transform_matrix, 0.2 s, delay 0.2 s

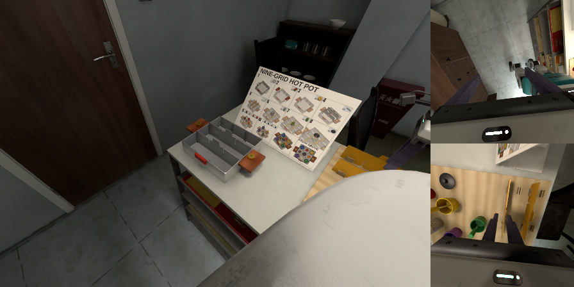R 105 -679 158, 0 0 -100, 16 -99 0, 24. L 301 321 497, 0 0 -100, 0 -100 0, 128. Base. Head -34 45. Camera 137 -46 575, 59 -40 -70, -57 -82 0
right matrix: 0.987 0.159 0.002 0.105 0.159 -0.987 0.000 -0.679 0.002 0.000 -1.000 0.158; gripper: 0.024
left matrix: 1.000 0.001 0.000 0.301 0.001 -1.000 -0.001 0.321 0.000 0.001 -1.000 0.497; gripper: 0.128
base: 0.000 0.000 0.000
head: -0.602 0.781

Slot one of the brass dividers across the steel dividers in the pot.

right matrix: 0.987 0.160 -0.002 0.096 0.160 -0.987 -0.005 -0.687 -0.003 0.004 -1.000 0.154
left matrix: 1.000 0.001 0.001 0.301 0.001 -1.000 0.000 0.322 0.001 0.000 -1.000 0.496
head: -0.600 0.780
